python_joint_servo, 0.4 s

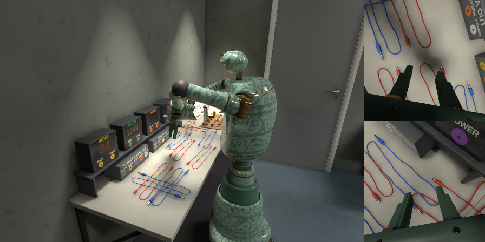R joints 80 83 -93 99 119 -53 -24, 469 -420 158, 36 37 -86, 69 -72 -2, 41. L joints 117 13 -125 103 117 -76 149, 458 81 196, 14 15 -98, 70 -72 -1, 41. Torso joints 352. Base. Camera 149 1291 753, 19 -92 -34, -98 -19 -2
right.servo_j([1.398, 1.443, -1.626, 1.722, 2.079, -0.922, -0.415])
right.gripper.move(0.041)
left.servo_j([2.048, 0.224, -2.182, 1.798, 2.047, -1.334, 2.609])
left.gripper.move(0.041)
torso.move(0.352)
base.move(0.000, 0.000, 0.000)

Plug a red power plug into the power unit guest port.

right.servo_j([1.199, 1.324, -1.578, 1.304, 2.597, -0.989, -1.166])
right.gripper.move(0.031)
left.servo_j([1.919, 0.018, -2.252, 1.607, 2.014, -1.298, 2.830])
left.gripper.move(0.033)
